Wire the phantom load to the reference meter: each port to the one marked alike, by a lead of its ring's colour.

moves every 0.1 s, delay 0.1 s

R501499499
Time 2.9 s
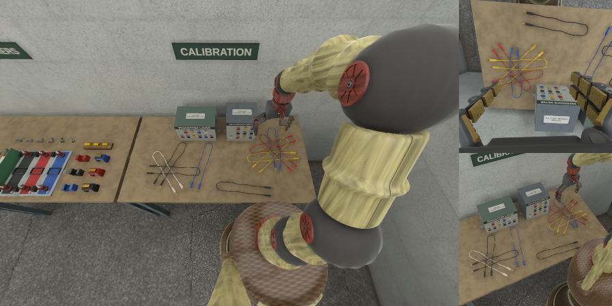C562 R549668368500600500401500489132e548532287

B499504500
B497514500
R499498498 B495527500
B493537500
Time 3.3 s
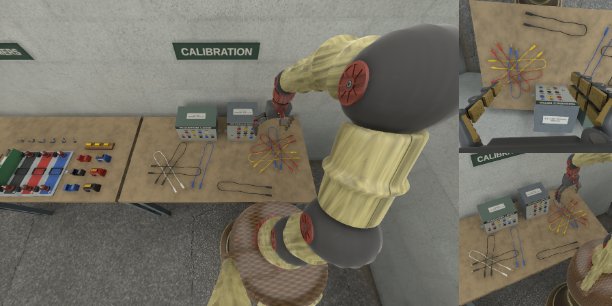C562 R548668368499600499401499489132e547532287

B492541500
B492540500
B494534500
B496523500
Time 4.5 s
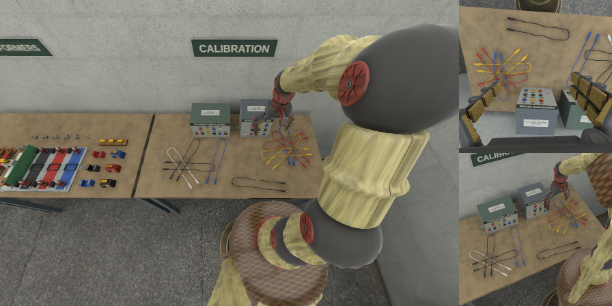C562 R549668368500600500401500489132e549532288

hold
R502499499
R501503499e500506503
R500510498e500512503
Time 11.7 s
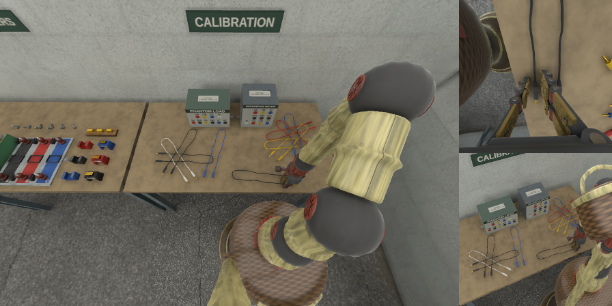C562 R576726323500600500513500599022e570554306

hold
R500499498500499500500
R500499497500499500490
R500500498501499500490
R500501499501500500478
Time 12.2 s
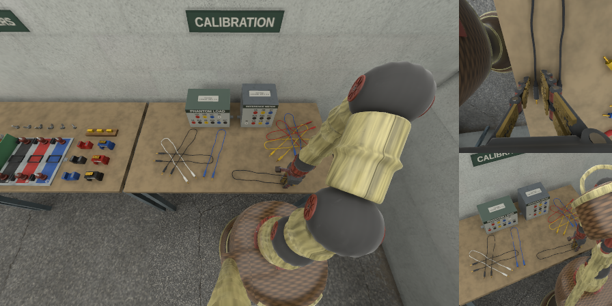C562 R576726323500600500512500599022e570554305

R500501499500500500500
hold
hold
hold
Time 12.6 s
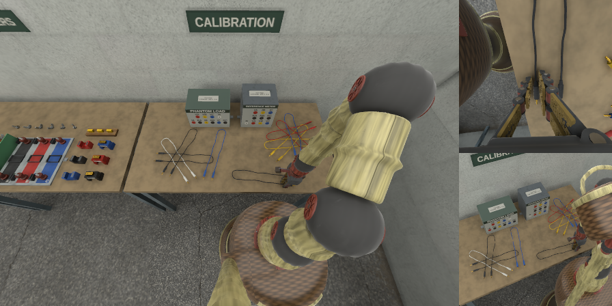C562 R576726323500600500512500599011e570554306

hold
hold
R499490500
R497479502500498500500
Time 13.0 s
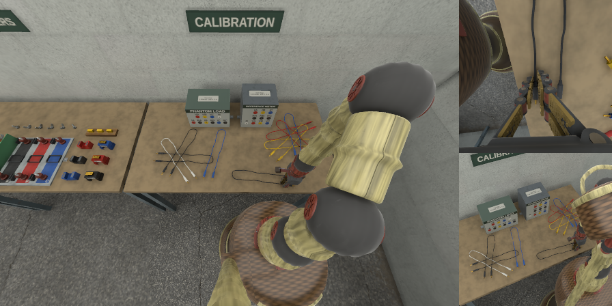C562 R576726323500600500512500599009e570554306

R488467509500492500500
R477462518500486500500
R466466527500481500500
R460474534500479500500
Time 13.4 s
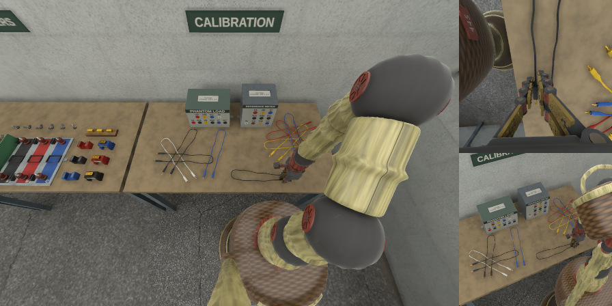C562 R570713328501600501498499600009e559543297

R457481537500477501500
R457485538500475501500
R457489537500474501500
R457491537500474501500
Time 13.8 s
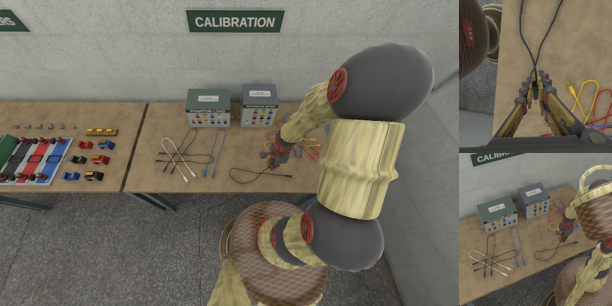C562 R552705344502600500464500593009e548542299

R457494537500473502500
R458495537500472502500
R458497538500472501500
R458498539500473501500
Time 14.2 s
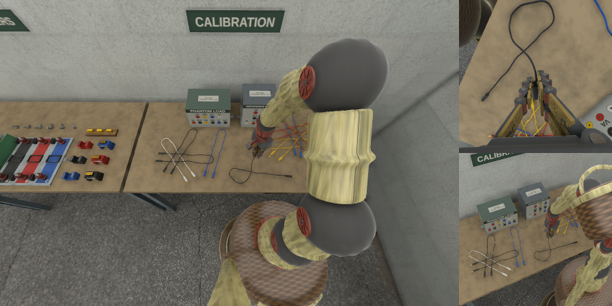C562 R534703359501600500430501572009e540545306

R458501538500473501500
R459502539501473501500
R460504539501474501500
R460506539501476501500
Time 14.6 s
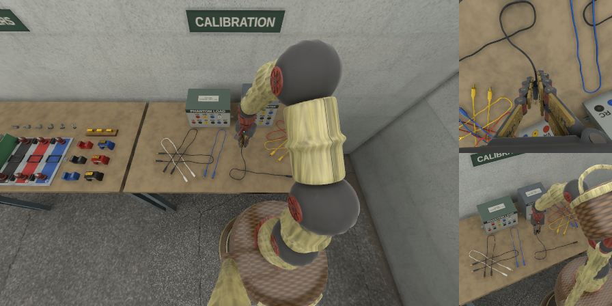C562 R519704373501600499410501544009e533550313

R461509540501477501500
R463512540501479501500
R469515537501483501500
R477516531501487501500
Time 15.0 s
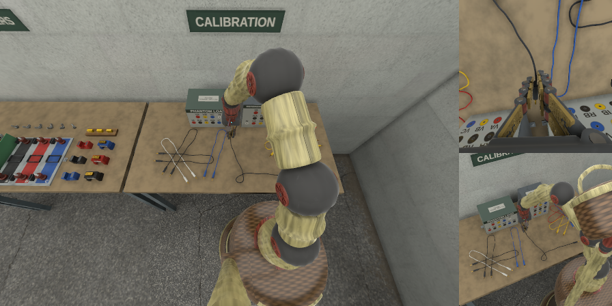C562 R502708390501600500401501511009e524560324

R487514521501492501500
R495510511501496501500
R500505504
hold
